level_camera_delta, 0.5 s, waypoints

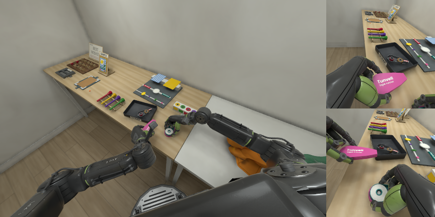R 34 574 338, -37 88 -30, -63 -1 77, 27, tips 16 18 124, 15 73 125, 6 45 63, -10 43 56, -22 42 51. L -83 521 312, 34 73 60, 87 -1 -49, 31, tips 16 -15 124, 16 -77 126, 6 -45 62, -10 -43 56, -22 -41 51. Base. Camera 1398, 0 75 67, 100 0 0

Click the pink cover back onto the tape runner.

R500502500500500500504t499497500i500504500m500500500r500500500l500500500 L500500500500500500485t501476495i502524495m500500500r500500500l500500500 B500500500
